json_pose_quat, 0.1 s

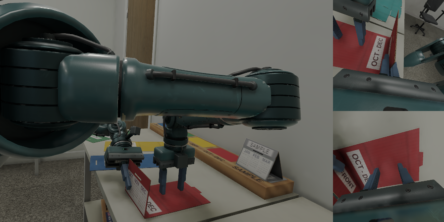R 431 -166 26, 1 1 -100, 91 -42 0, 50. L 349 -80 35, -40 -74 -53, -90 42 10, 1. Base. Camera -84 -506 340, 80 59 -15, 60 -80 7
{"right": {"position": [0.431, -0.166, 0.026], "rotation": [0.001, -0.842, -0.539, -0.005], "gripper": 0.050}, "left": {"position": [0.349, -0.080, 0.035], "rotation": [0.428, 0.492, -0.725, 0.222], "gripper": 0.001}, "base": [0.000, 0.000, 0.000]}

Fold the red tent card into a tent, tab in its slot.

{"right": {"position": [0.441, -0.169, 0.022], "rotation": [0.001, -0.852, -0.524, -0.005]}, "left": {"position": [0.355, -0.080, 0.039], "rotation": [0.452, 0.494, -0.720, 0.185], "gripper": 0.000}}
